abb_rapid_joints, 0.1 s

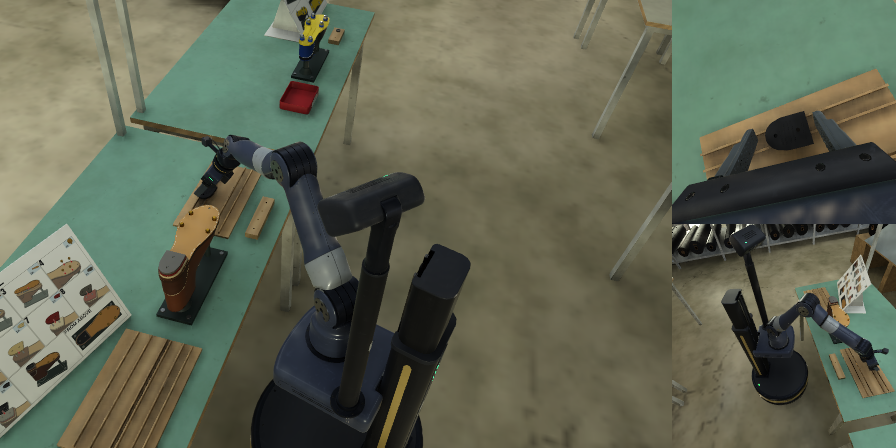R joints 26 46 67 27 43 -52, 663 -220 54, 53 9 -84, 17 -99 0, 78. Torso joints 369. Base. Camera -262 831 1318, 28 -64 -72, -88 -48 8
MoveAbsJ [26.3,45.9,66.7,27.5,43.2,-52.1], vmax, fine, tool0;
g_MoveTo 78.1;
Set_torso [369.3];
Set_base [0.0,0.0,0.0];

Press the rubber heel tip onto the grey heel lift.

MoveAbsJ [26.3,47.0,67.3,28.2,41.8,-53.2], vmax, fine, tool0;
Set_base [0.1,-0.1,0.0];
